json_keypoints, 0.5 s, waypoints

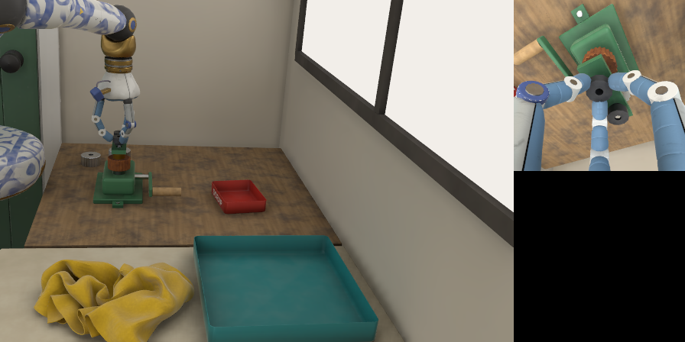R 399 4 144, 1 0 -100, -53 85 0, 22, tips 0 -19 146, 17 10 146, -16 10 146. Base. Camera 445 -1360 586, 19 92 -35, 98 -17 8
{"arm": {"points": [398.5, 3.7, 264.4, 410.7, -13.7, 144.5, 388.2, 21.8, 144.4], "thumb": [0.0, -18.5, 145.7], "index": [16.8, 9.6, 145.8], "middle": [-16.4, 10.1, 145.8]}, "base": [0.0, 0.0, 0.000]}

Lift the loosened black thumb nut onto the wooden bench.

{"arm": {"points": [398.6, 4.3, 270.0, 412.8, 2.5, 150.1, 385.6, 6.4, 149.9], "thumb": [0.0, -5.9, 139.5], "index": [1.3, 0.7, 137.3], "middle": [-0.7, 0.5, 137.3]}, "base": [0.2, 0.1, 0.000]}
